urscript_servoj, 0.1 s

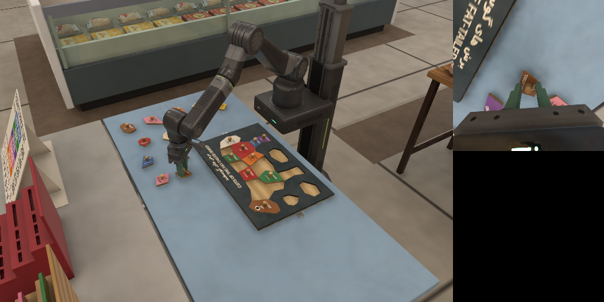R joints -23 62 55 0 63 71, 688 199 24, 0 0 -100, 74 67 -1, 28. Torso joints 430. Base. Camera 1014 1163 945, -36 -68 -64, -88 48 -1
servoj([-0.4073, 1.0815, 0.9590, -0.0028, 1.1050, 1.2397])
rq_move(189)
set_torso([0.430])
set_base([0.000, 0.000, 0.0000])

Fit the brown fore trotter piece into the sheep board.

servoj([-0.4069, 1.0780, 0.9668, -0.0042, 1.0934, 1.2400])
rq_move(254)
